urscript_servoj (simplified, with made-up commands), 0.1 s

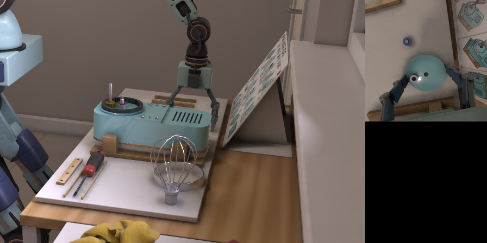R joints -14 54 -6 90 9 38 94, 567 92 749, -1 0 -100, 100 0 -1, 110. Torso joints 328. Base. Camera 685 -1514 1366, -8 93 -35, 99 11 6
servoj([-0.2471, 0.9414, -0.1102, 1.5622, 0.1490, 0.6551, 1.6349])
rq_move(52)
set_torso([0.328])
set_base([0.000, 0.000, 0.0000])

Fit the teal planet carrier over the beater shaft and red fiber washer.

servoj([-0.2481, 0.9037, -0.1148, 1.5837, 0.1476, 0.6696, 1.6323])
rq_move(67)
set_base([0.000, 0.000, 0.0001])
